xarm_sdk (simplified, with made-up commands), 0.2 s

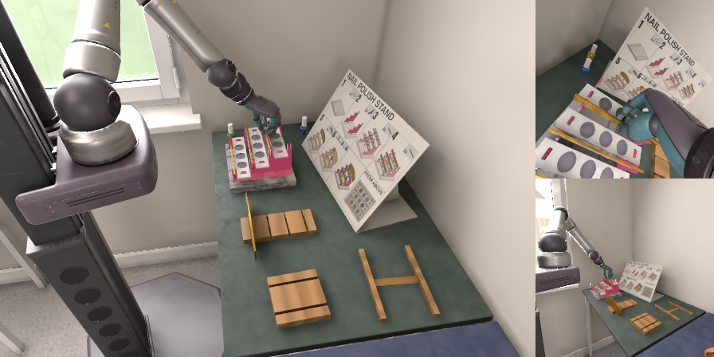R 492 157 901, 1 0 -100, 97 -25 1, 1, tips 15 38 125, 24 54 125, 6 54 125, -10 41 60, -22 40 55. Base. Camera 157 -725 1544, 27 70 -67, 93 -38 -3
arm.set_servo_cartesian([492.5, 156.6, 901.4, 179.6, 0.2, 75.4])
arm.set_gripper_position(9)
arm.move_thumb(14.5, 38.3, 124.5)
arm.move_index(24.0, 54.1, 125.4)
arm.move_middle(5.7, 54.5, 125.4)
arm.move_ring(-9.8, 41.0, 60.5)
arm.move_little(-21.7, 40.2, 54.8)
base.move(0.0, 0.0, 0.0)

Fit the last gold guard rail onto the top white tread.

arm.set_servo_cartesian([493.2, 156.6, 896.0, 179.6, 0.1, 75.4])
arm.set_gripper_position(0)
arm.move_thumb(15.8, 42.5, 123.3)
arm.move_index(23.5, 52.1, 124.7)
arm.move_middle(5.5, 51.8, 124.3)
arm.move_ring(-10.0, 40.3, 60.9)
arm.move_little(-21.4, 40.2, 54.7)
base.move(0.1, 0.0, 0.0)
